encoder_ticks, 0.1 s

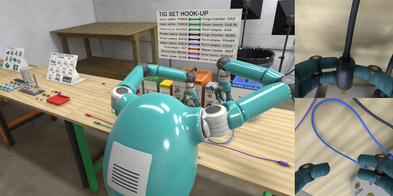R joints 118 74 -68 119 103 -98 27, 444 -188 187, 9 -7 -99, 69 72 1, 39, tips 0 -29 130, 12 27 131, -12 27 130. L joints 117 45 -87 94 91 -77 -16, 535 40 52, 11 0 -99, 1 100 0, 18, tips 0 20 129, 12 -15 130, -12 -15 130. Torso joints 393. Base. Camera -634 -401 762, 75 50 -44, 52 -85 -7
3388,2890,1272,3404,3218,935,2350,39,0,-29,130,12,27,131,-12,27,130,3384,2559,1054,3113,3088,1170,1866,18,0,20,129,12,-15,130,-12,-15,130,393,0,0,2048

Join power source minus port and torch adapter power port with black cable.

3390,2884,1270,3397,3222,930,2349,39,0,-29,130,12,28,131,-12,27,130,3372,2539,1055,3053,3083,1175,1824,3,0,4,122,12,0,120,-12,-1,122,394,0,0,2048
